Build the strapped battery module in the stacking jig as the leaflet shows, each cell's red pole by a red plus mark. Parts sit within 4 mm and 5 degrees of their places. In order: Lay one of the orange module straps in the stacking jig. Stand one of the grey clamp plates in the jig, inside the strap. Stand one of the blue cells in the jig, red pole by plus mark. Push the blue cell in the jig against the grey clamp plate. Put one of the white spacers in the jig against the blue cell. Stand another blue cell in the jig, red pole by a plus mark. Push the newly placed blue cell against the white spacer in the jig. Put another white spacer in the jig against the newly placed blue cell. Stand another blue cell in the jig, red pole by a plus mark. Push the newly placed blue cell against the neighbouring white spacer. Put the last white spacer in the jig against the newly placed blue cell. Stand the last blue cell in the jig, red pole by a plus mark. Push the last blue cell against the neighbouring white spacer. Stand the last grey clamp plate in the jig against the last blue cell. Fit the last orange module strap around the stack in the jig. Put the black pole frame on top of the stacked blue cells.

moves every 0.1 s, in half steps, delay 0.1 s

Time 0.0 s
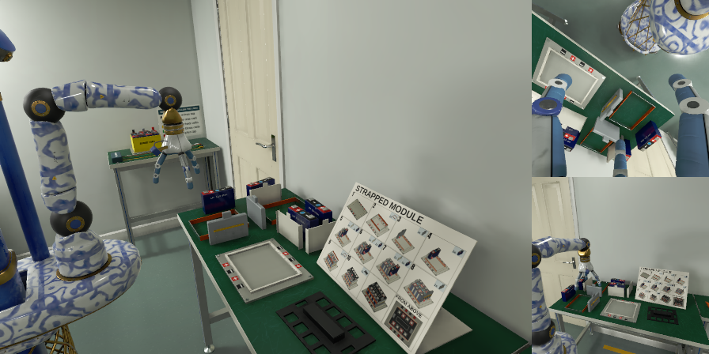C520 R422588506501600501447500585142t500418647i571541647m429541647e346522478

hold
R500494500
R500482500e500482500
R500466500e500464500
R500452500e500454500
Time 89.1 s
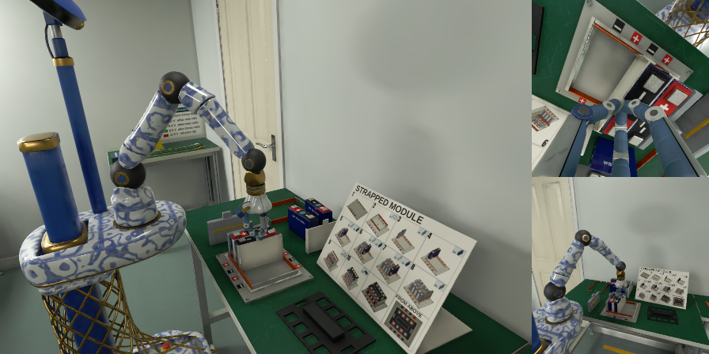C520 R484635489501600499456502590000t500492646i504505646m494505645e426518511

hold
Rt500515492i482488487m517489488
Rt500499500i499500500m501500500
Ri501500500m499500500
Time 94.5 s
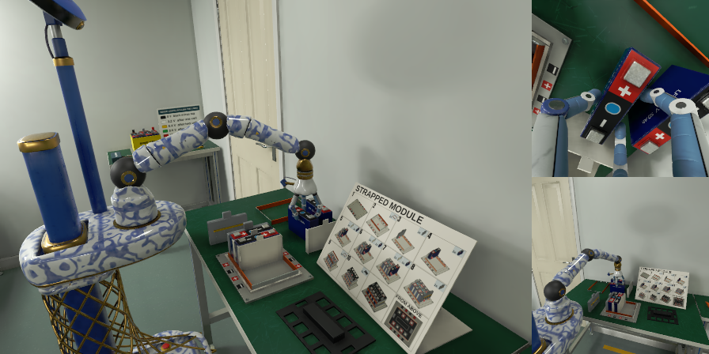C520 R526643540500600500587500549058t500463647i532518647m468518647e450554542

Ri490494500m510494500
R502500500500500498500t500514496i489493495m511493496
Rt500529490i479487488m521487488
Rt500537484i472481480m528482480
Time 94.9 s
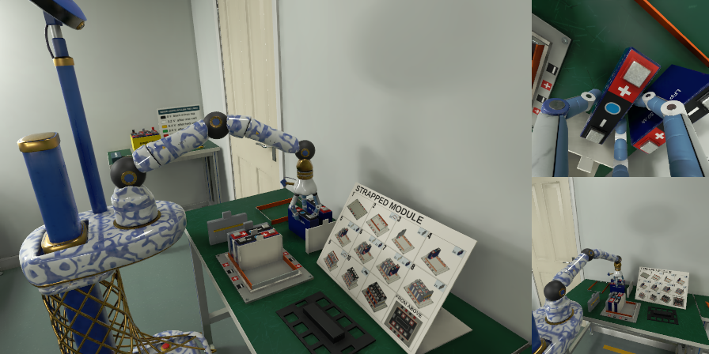C520 R526643540500600500587500549041t500464647i519515645m480515645e449553542

Ri477480483m523480483
Rt500536484i482477486m518478486
Rt500534485i486477487m513477488
Ri487476487m512477488
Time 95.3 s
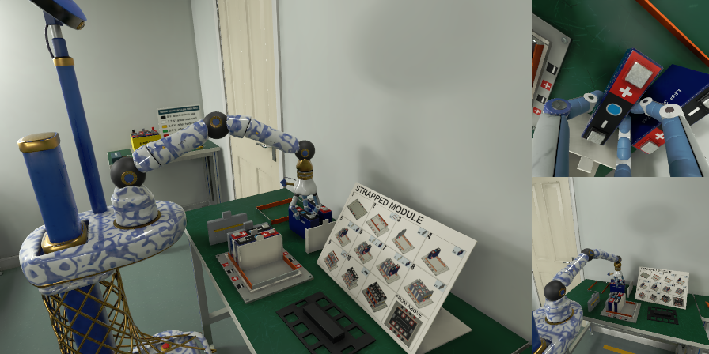C520 R527643540500600500587500549033t500465646i512515642m488515642e449554542

R498496500
R498480500i488475488m511476489
R498460498
R495422495500496500500i490475488m509476489
R488388486500492500500
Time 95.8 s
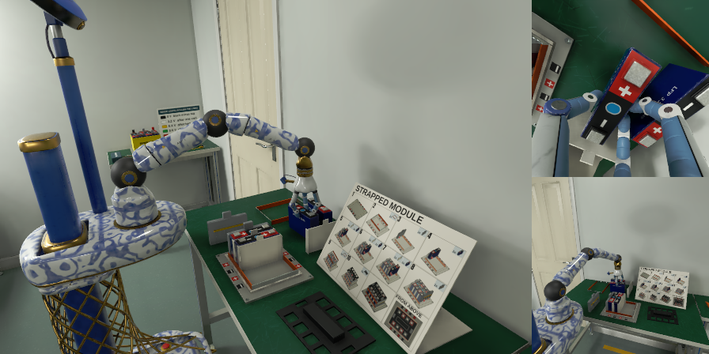C520 R526639540500600500587500549033t500464647i512514643m488514643e449552542

R475378472500482500500t500536484i491475488m508476489
R461388458498472500500
R451400447498464502500i493474489m506475490
R446406440498458502500
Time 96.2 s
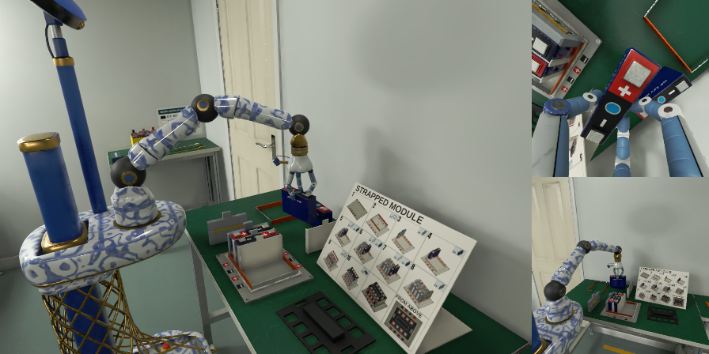C520 R521617534501600500578499562033t500464647i513513643m487513643e442538538

R445410434498456502500t500536483i494474489m505475490
R440414431498454502500i495474489m504474490
R435430425498450502500
R430448420498444502500e442448465
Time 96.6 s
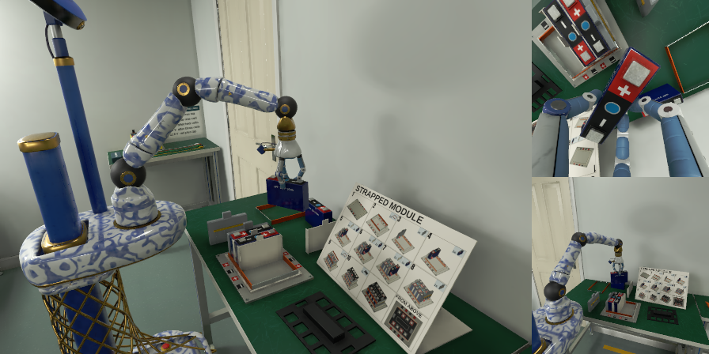C520 R509600520501600499555500584033t500463647i513513643m487512643e430523531

R427472413498440502500
R428492408498436502500
R436512403498430500500
R450526403496428501500t500538483i496475490m504475491
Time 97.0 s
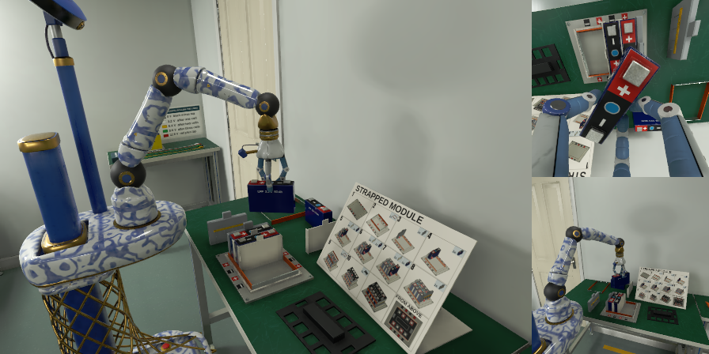C520 R493598499502600499507501600033t500463647i513512643m487512643e416511520

R464544404496428503500
R480558412496432503500
R492576438498450500500
R499584466498472500500
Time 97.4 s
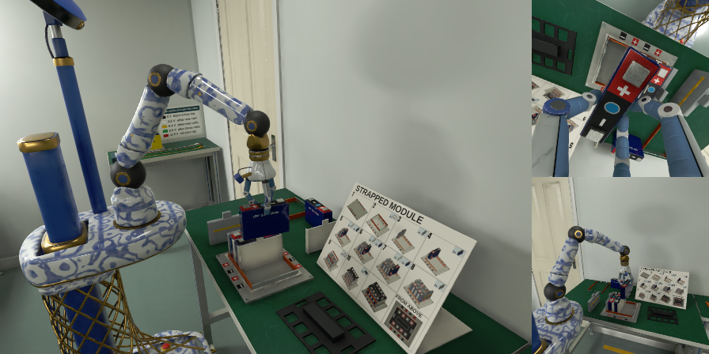C520 R488608482502600499464502593033t500463647i514512643m487512643e418512514

R498588490498488500500t500537484i478483482m521483482
R500582500
R498566502
R500548500i486480486m515480486
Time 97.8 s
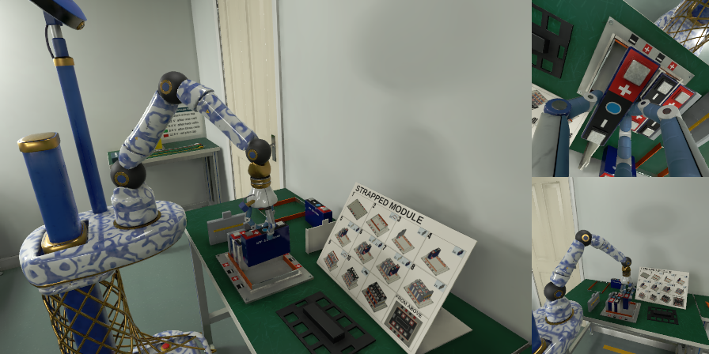C520 R488629480502600499457502590029t500465647i507514641m493514640e427519509

R500522500i488479487m512480488
hold
R498492502m511479488
hold
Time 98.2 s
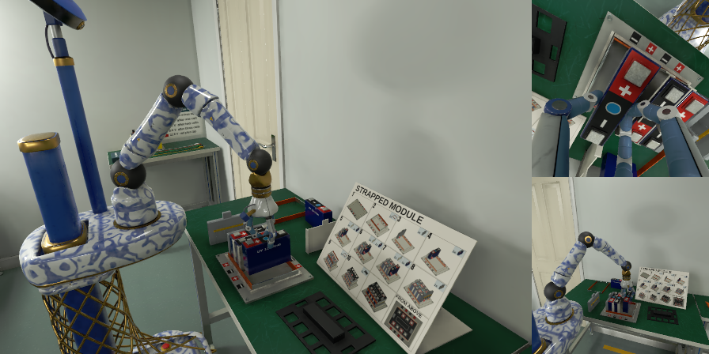C520 R488633479502600498457502590029t500465647i507514641m493514640e429520509

Ri489478487m510479488
hold
R498490500
Ri490478488m509479489
hold
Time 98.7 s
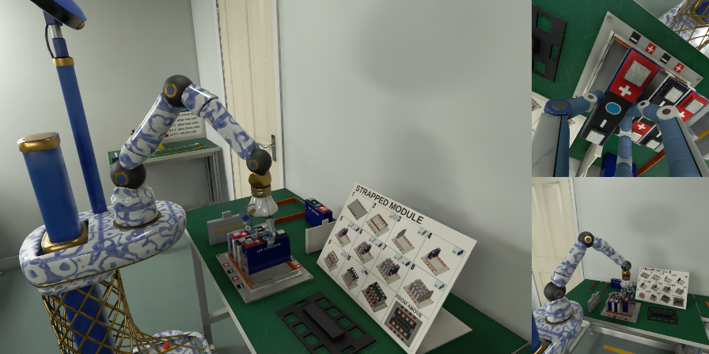C520 R488633480502600498457502590029t500465647i507514641m493514640e429520509

hold
R499506506496500501500i491477489m508478490e511506516
R500520512492498503500e518514521
R500528510e518516513
R498526502
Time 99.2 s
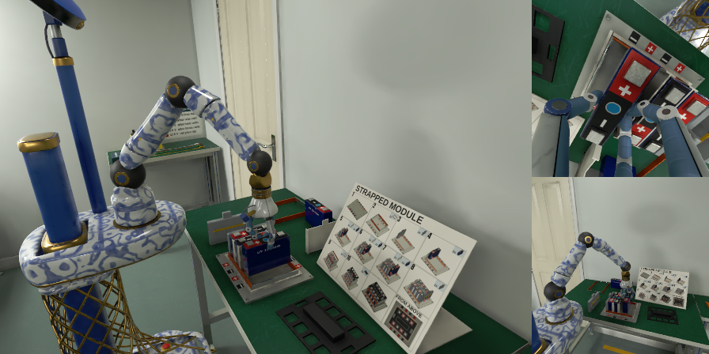C520 R488636481501600496456504590029t500464647i507514641m493514641e431522511

R498518498i492477489m507478490
R498514500
hold
Rt500536483i493477489m506478491
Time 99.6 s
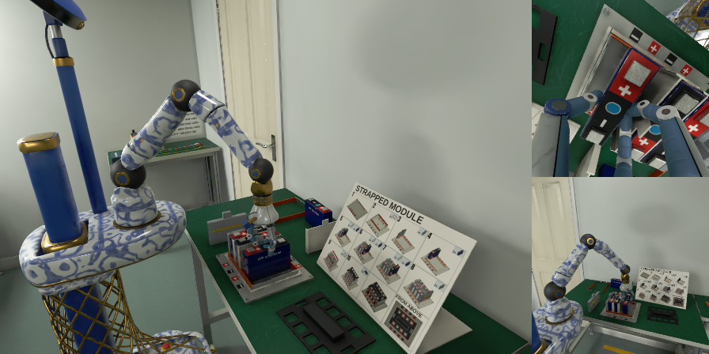C520 R488641481500600495456504590028t500464647i507514641m493514641e434524511

hold
hold
R500494500i494476490m505477491
hold
hold
Ri495476490m504477492
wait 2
Ri496476490m503477492
hold
R498500500t500527489i495485493m504486494
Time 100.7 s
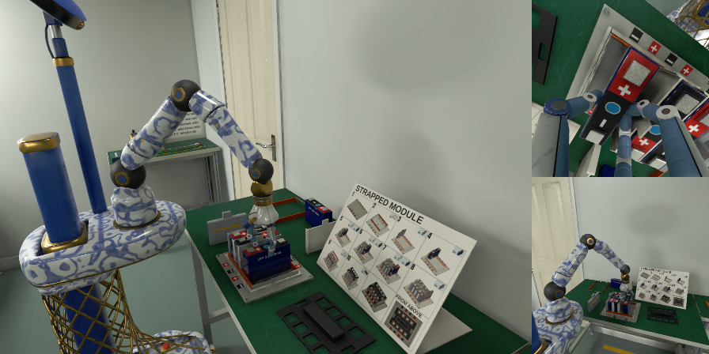C520 R488641481501600495456505590029t500463647i507513641m493513641e434524511

Rt500508498i499496499m501496499
Rt500499500i500501500m500501500
Rt500499500i501501500m499501500
Rt500499500i502501500m498501500
Ri503501500m497501500
Rt500497499i510504502m490504502
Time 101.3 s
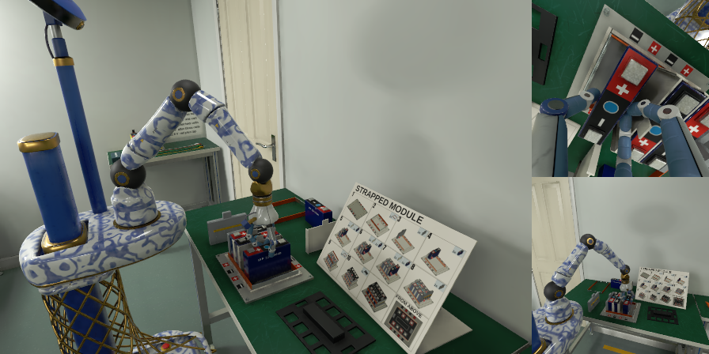C520 R488641481501600495456505590034t500458647i509514641m491514641e434524511

Rt500495499i519506504m481506504
Rt500495499i519505504m481505504
Rt500498499i515503503m485503503
Rt500502500m490502502
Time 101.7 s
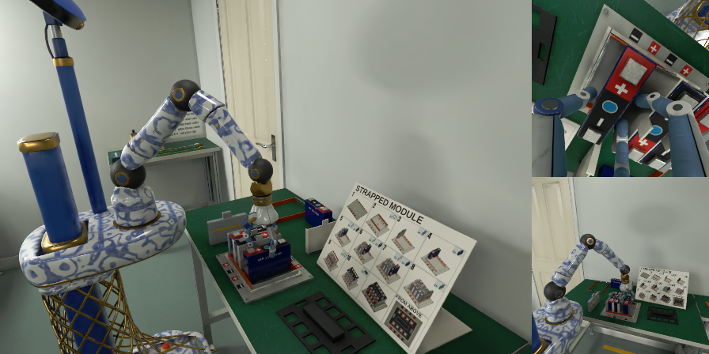C520 R488641481501600495456505590058t500454646i527519645m474518645e434524511

Rt500504500i505500501m492502502
Rt500505501m494502502
Rt500505500
Rt500504500
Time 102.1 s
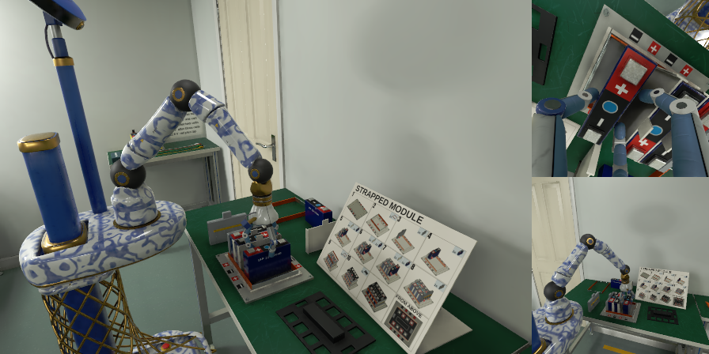C520 R488641481501600495456505590065t500458647i533519646m464520647e434524511

R500496502t500504500
R500486502t500504500
R500474500t500499500i504503500m497503499
R498464500502500502500t500492499i509505500m493505499
R500464500509500505500t500485499i513508500m489507499
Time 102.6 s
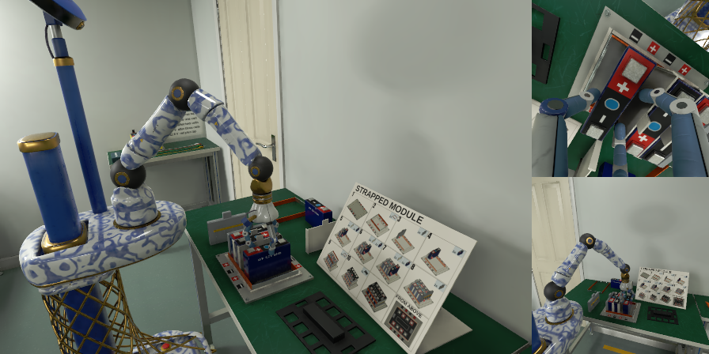C520 R488639481501600495456505590066t500459647i534520646m463521647e432523512

R502478498518500509500t500482499i515509500m487508499
R503498493529502514500t500483500i516509500m485509500
R503508491539502518500t500484500i516509500m485509500
R504510489548500521500m490506500
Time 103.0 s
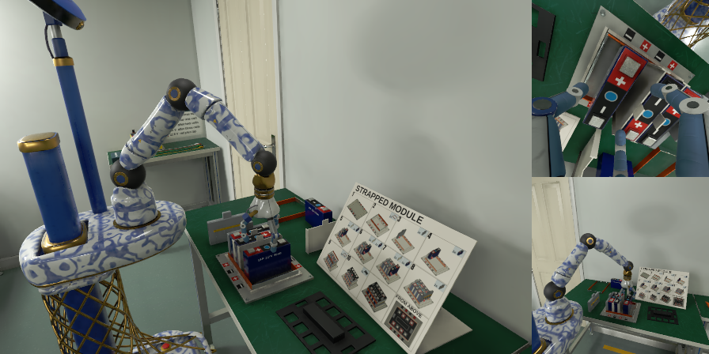C520 R488634481495600507457492590103t500439646i551530647m449530647e433524506

R506512487550500522500
R508516485551502524500
R507518483550502522500
R507518483548502521500
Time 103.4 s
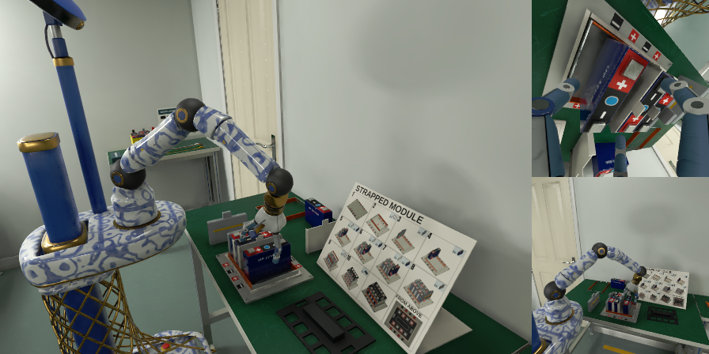C520 R489637479477587543462451579126t500429646i561536647m439535647e443544486

R506518487541500518500
R503516493531500513500
R495510507517500507500
R487504520509502505500
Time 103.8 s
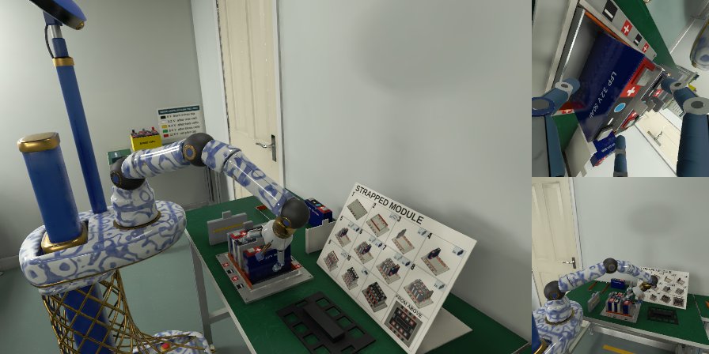C520 R490639477469570564469429563126t500429646i561536647m439535647e447561476

R486500529
R487500531
R486498529e500470522
R485500531t500503501
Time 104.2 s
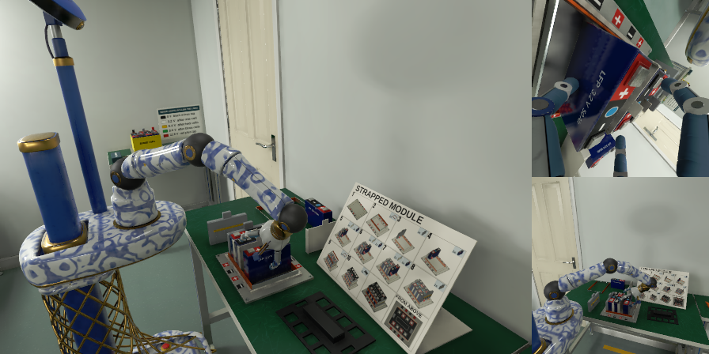C520 R487640482468568566470427562127t500427646i561536647m439535647e446558478

R483502533
R483500533t500507502
R485500531t500508503
R488502526t500509503
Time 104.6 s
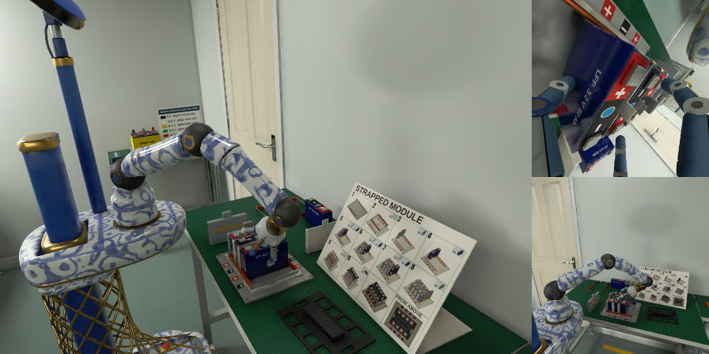C520 R485639487469569565470428562129t500424645i561536647m439535647e445552482

R493502517t500510503
Rt500511502
R495502509t500512502
Rt500513502
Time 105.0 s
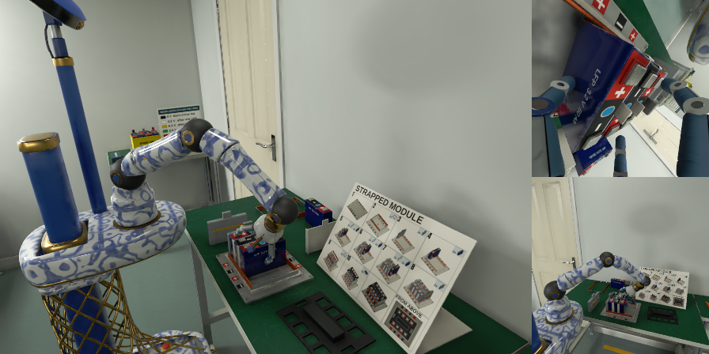C520 R484639490469570565470428563129t500424646i561536647m439535647e445549483

R497502507t500507502i498498500m503498500
R503500495t500504502i493496500m507495500
R508496485t500504501i490494500m510494500
R507478483t500503501i490494500m510494500
R504454489t500501500i490494500m510494500
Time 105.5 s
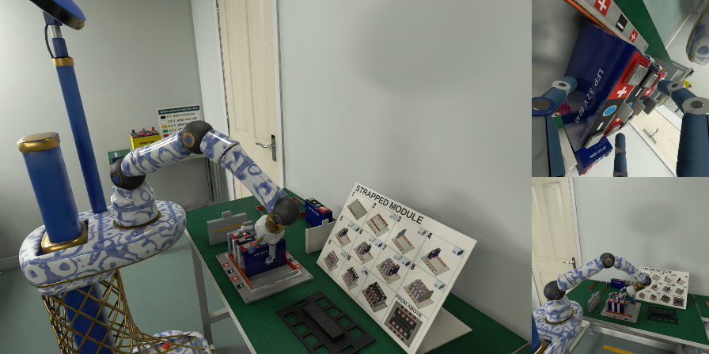C520 R484639489468569565470427562118t500426647i555532647m445531647e445551482

R502430498500500498500i490494500m510494500
R503422504495500497500i490494500m510494500
R505438515485500492500i490494500m510494500
R508460527474498488500i490494500m510494500
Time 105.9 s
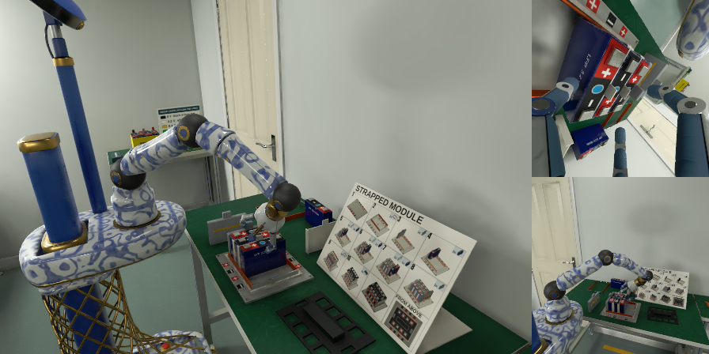C520 R485625488470571564469429564096t500428647i542524647m459523647e441541485

R511478543461498482500i489494500m511494500
R515486552449500476500i489494500m511494500
R516488562441500471500i489494500m511494500
R516490562436500470500t500504501i495497500m504498500e439426613
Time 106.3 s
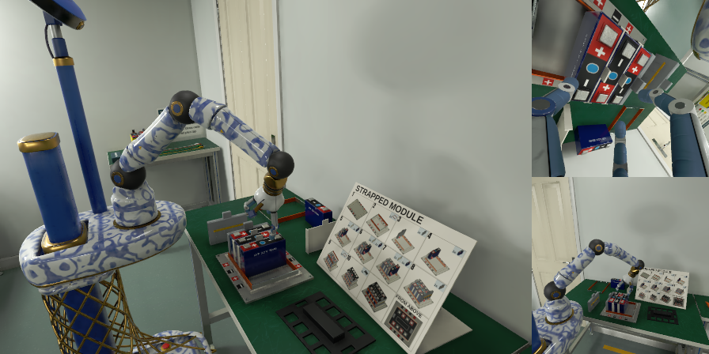C520 R488621495479587544462452579079t500427647i531518647m470517647e435528497

R513492557445498472500t500522500i490494496m510495496
R511492545458498478500t500512500i497499500m503499500
R508494527471500486500t500511499i497499501m503498501
R507498515483500493500t500509500
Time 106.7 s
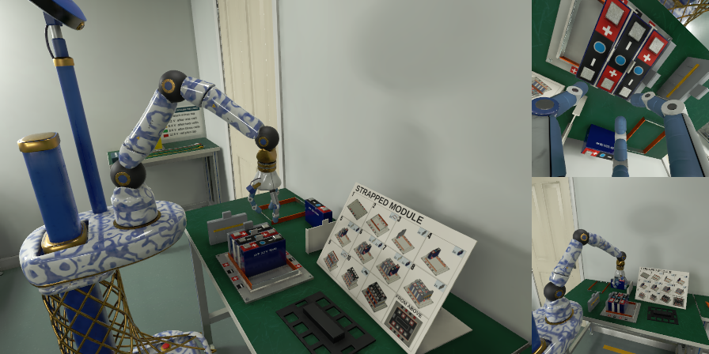C520 R491620506498600505456495590056t500443647i522513646m479513646e423516518

Rt500513499i499499500
R500500502t500512500
Rt500512500
Rt500512500
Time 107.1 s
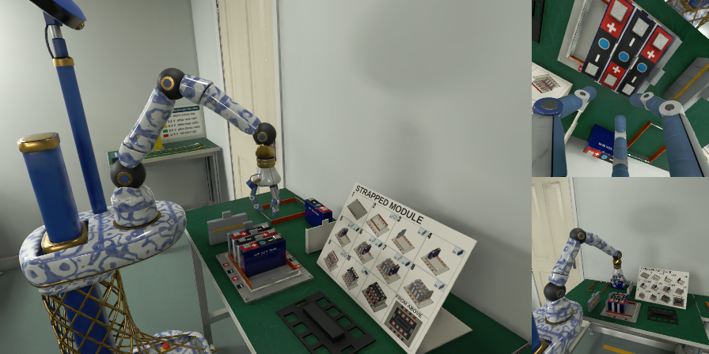C520 R492619507500600499456501590046t500455646i521512647m479512647e423515520

Rt500512500
Rt500512500
R500502500t500506498i492495497m508495496
Rt500516493i478487488m522487487
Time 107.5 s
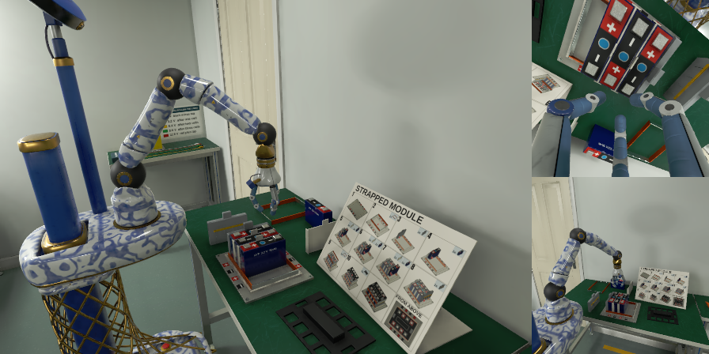C520 R492619507500600500456501590035t500472647i521512646m480512647e423515520

Rt500503500i502501500m498501500
R500500498t500506499i497498499m503499499
Rt500496504i513508506m487508506
Rt500497502
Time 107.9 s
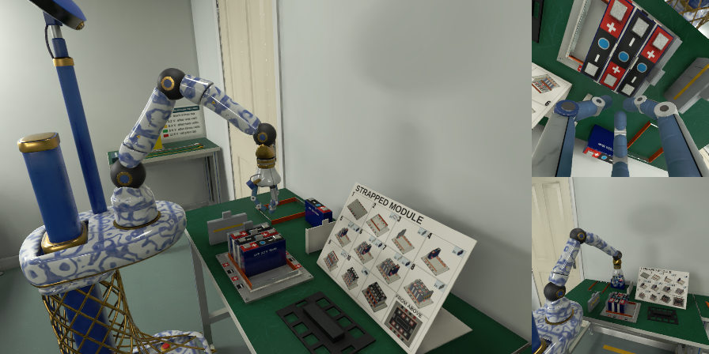C520 R492620507500600500456501590017t500479644i513507643m487507643e423516519

B501496500
Ri503502501 B503486500
B507473501
B510460501
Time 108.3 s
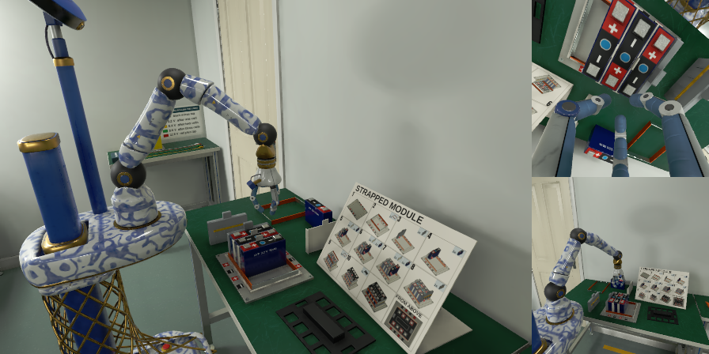C520 R494620504500600499456501590032t500476646i521512646m479512646e426515515

B513450501
B514444501
B515441502
B515441502
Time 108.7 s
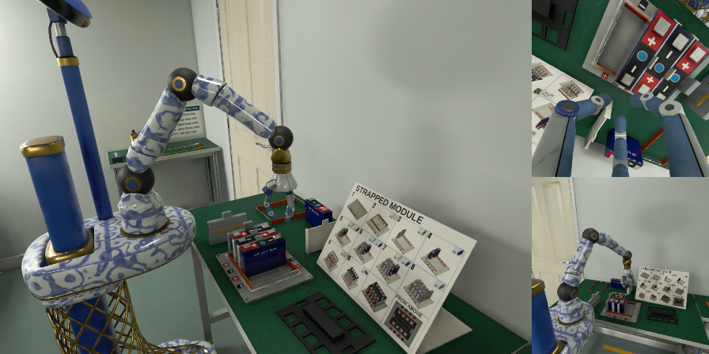C520 R508620488500600500456501590032t500476647i521512646m479512646e441516498

B514444501
B512452501
B509463501
B506475501
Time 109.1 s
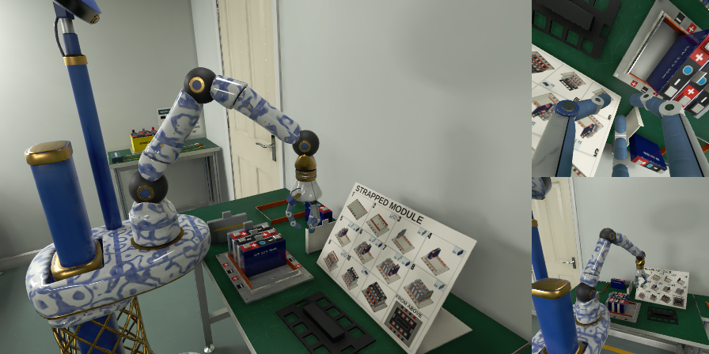C520 R522620472500600500455500590032t500476647i521512646m479512646e452516484

B503488500
hold
hold
hold
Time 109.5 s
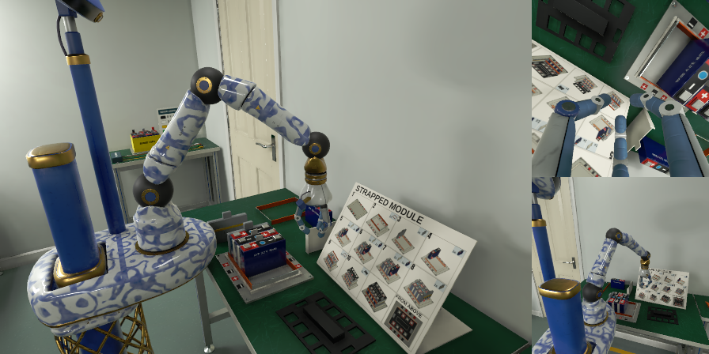C520 R526620467500600500455500589032t500476647i521512646m479512646e457516479

hold
R500500500
hold
hold
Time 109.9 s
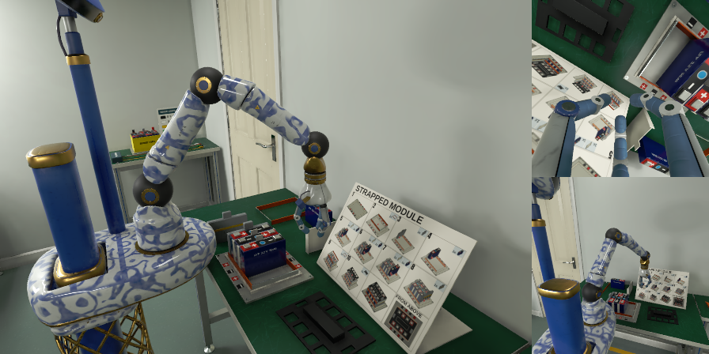C520 R526620467500600500455500589032t500476647i521512646m479512646e456516479

hold
R504498513
R511494533
R520488560500502500500
R527484581
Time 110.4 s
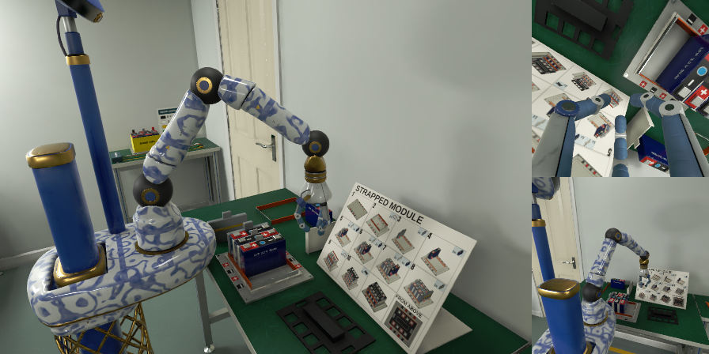C520 R527619470500600500455500589032t500476647i521512646m479512646e457516480

R531482594500502500500
R534482600500502500500
R535484602500502500500
R534488600502502500500
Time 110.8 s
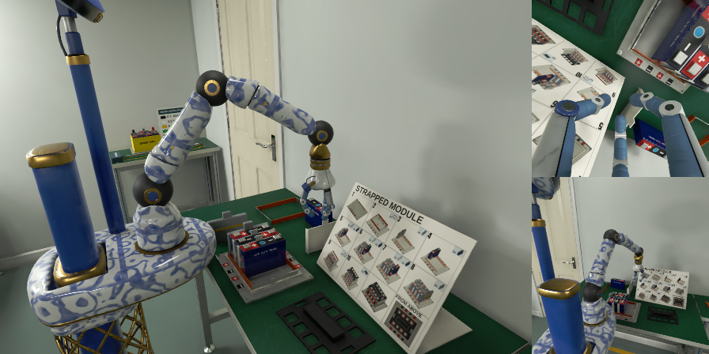C520 R533616489500600499457501590032t500476647i521512646m479512646e459518487

R532504598502502500500
R531526588
R523552567500502500500
R515564542
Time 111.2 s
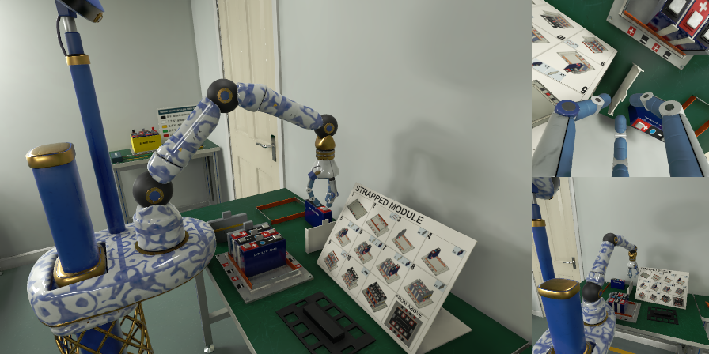C520 R540618511499600500458500591032t500476647i521512646m479512646e467528497

R507556519
R501538506502500498500
R500518500
R500506498
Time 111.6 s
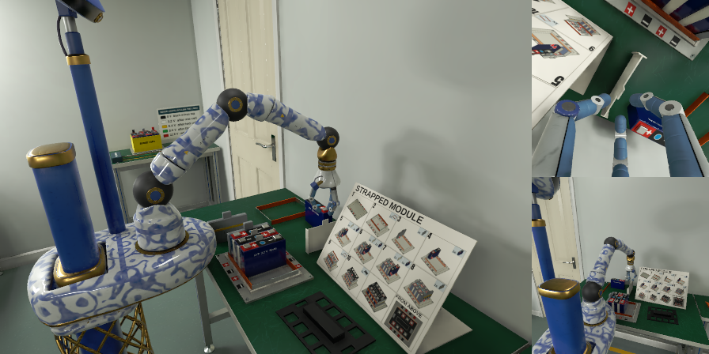C520 R542628515500600500459500591032t500476647i521512646m479512646e470532499

hold
hold
R496516501
R492532501
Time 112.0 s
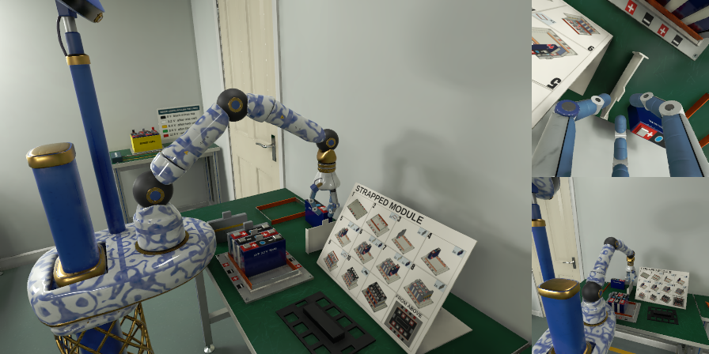C520 R542629515500600500459500591032t500476647i521512646m479512646e470532499

R494540503e506512511
R498536500e506514511
R500522500
hold
